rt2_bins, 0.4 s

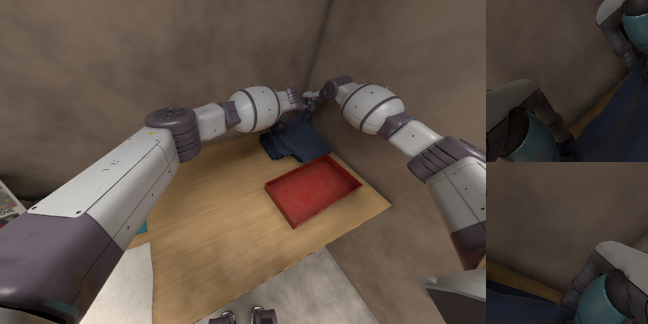R 920 -444 151, 9 -1 -100, 99 14 9, 4, tips 22 33 152, 29 56 153, 7 58 154. L 853 -279 144, 8 -4 -100, -100 -4 -8, 3, tips 22 -35 153, 29 -57 153, 6 -58 154. Base. Camera 158 -9 696, 64 -7 -77, -12 -99 0

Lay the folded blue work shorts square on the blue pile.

0 143 134 112 130 124 128 255 129 129 128 128 128 128 128 128 128 142 134 111 129 124 130 255 128 128 128 128 128 128 128 128 128 128 128 128
